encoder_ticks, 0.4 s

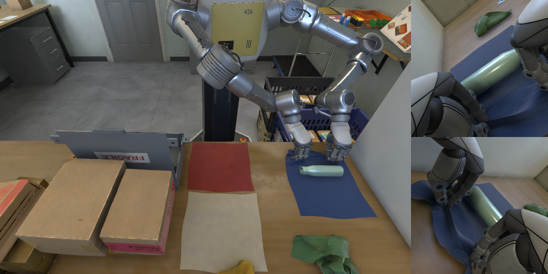R joints 87 6 -114 97 34 -64 120, 527 192 15, 1 0 -100, 96 30 1, 0, tips 19 53 129, 24 61 134, 6 60 132, -11 61 131. L joints 28 69 -63 119 18 -51 71, 561 317 15, 2 -1 -100, -99 12 -2, 0, tips 19 -50 130, 24 -63 134, 6 -61 133, -11 -62 131. Torso joints 698. Base. Camera 1056 -273 682, -72 10 -69, 15 99 -1
3040,2121,753,3151,2432,1323,3415,0,19,53,129,24,61,134,6,60,132,-11,61,131,2368,2832,1329,3402,2253,1471,2855,0,19,-50,130,24,-63,134,6,-61,133,-11,-62,131,698,0,0,2048

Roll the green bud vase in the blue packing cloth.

3039,2121,753,3146,2433,1326,3412,0,20,67,123,22,47,129,6,56,132,-11,58,131,2372,2829,1328,3396,2256,1472,2852,0,20,-66,123,23,-49,129,7,-56,131,-11,-59,131,698,0,0,2048
